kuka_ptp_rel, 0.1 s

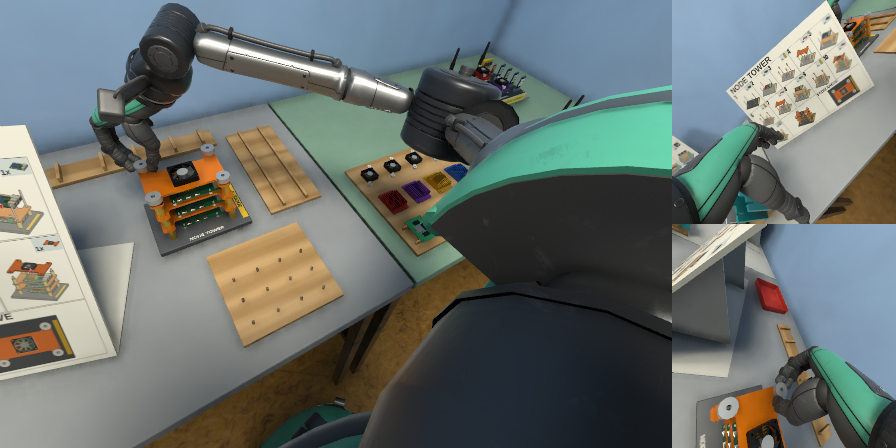R joints 71 48 -63 98 66 -62 12, 580 -145 119, 1 0 -100, 84 55 1, 15, tips 15 32 124, 23 62 125, 7 63 124, -10 41 58, -22 41 53. L joints 59 116 -50 126 116 -48 -17, 383 371 213, 0 0 -100, -88 48 0, 96, tips 15 12 123, 21 -106 124, 4 -106 125, -13 -107 122, -28 -104 102. Torso joints 237. Base. Head -46 46. Camera 112 -58 482, 38 -50 -78, -71 -70 10

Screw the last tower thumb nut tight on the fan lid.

R: PTP_REL {A1 -0.04, A2 -0.92, A3 -0.28, A4 1.24, A5 -5.00, A6 -3.50, A7 8.99}
R: GRIP(0.3)
R: SET_little({little_x -0.2, little_y 0.2, little_z -1.0})
